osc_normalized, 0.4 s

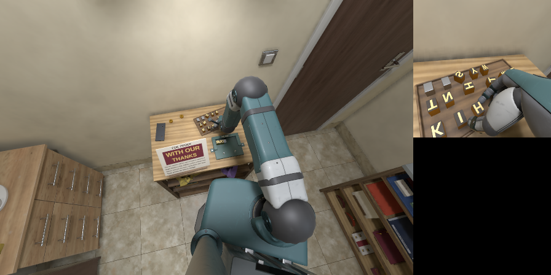R 544 277 27, -6 49 -87, 96 -22 -19, 17, tips 15 25 124, 15 69 125, 6 43 74. Base. Head 14 63. Camera 1 188 950, 44 11 -89, 24 -97 0

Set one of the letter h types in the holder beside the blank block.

[0.000, 0.003, -0.009, 0.000, 0.000, 0.000, 0.73, 0.005, 0.026, 0.000, 0.001, -0.027, 0.000, 0.000, 0.000, 0.000, 0.000, 0.000, 0.000, 0.000, 0.000]
